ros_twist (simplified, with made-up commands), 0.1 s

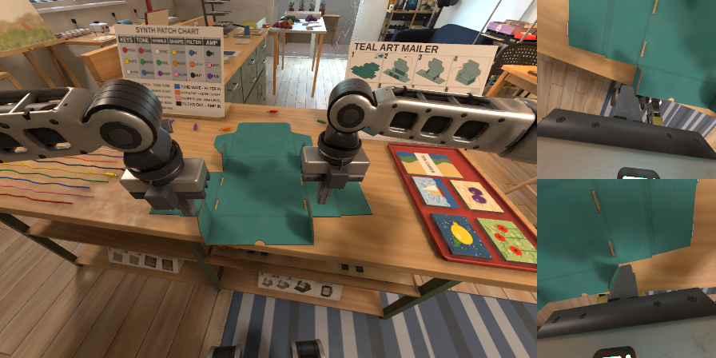R 395 -137 63, 0 0 -100, -6 -100 0, 0. L 360 137 87, 13 -1 -99, -5 -100 0, 0. Base. Head -3 45. Camera 121 -4 400, 71 -4 -71, -5 -100 0

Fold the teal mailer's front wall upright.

right_twist: {linear: {x: 0.213, y: 0.038, z: -0.011}, angular: {x: 0.00, y: 0.00, z: 0.00}}
right_gripper: {position: 0.000}
left_twist: {linear: {x: -0.063, y: -0.075, z: 0.020}, angular: {x: -0.04, y: -0.62, z: 0.00}}
left_gripper: {position: 0.001}
cmd_vel: {linear: {x: 0.000, y: 0.000}, angular: {z: 0.00}}
head: {pan: 0.00, tilt: 0.00}
